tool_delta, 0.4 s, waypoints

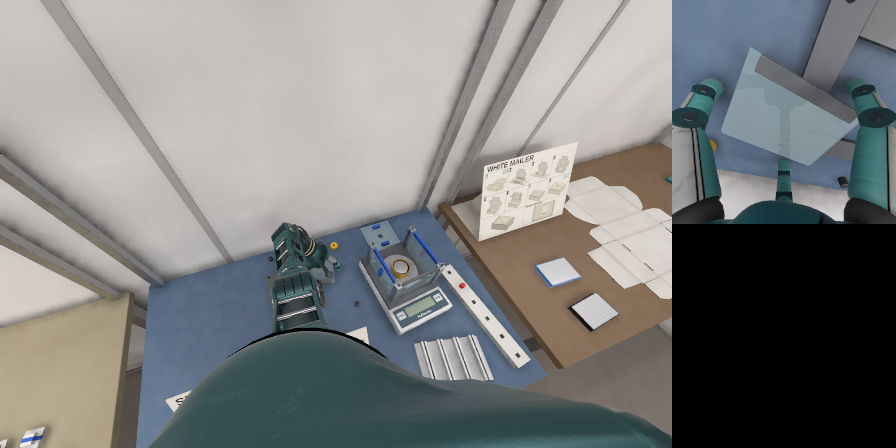R -73 861 423, 0 100 0, -100 0 -10, 148, tips 0 -84 152, 73 42 153, -73 42 153. Base. Camera 875, 0 81 59, 100 0 0

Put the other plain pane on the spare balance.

R500500501499500500474t500515500i485491500m514492500 B500500500
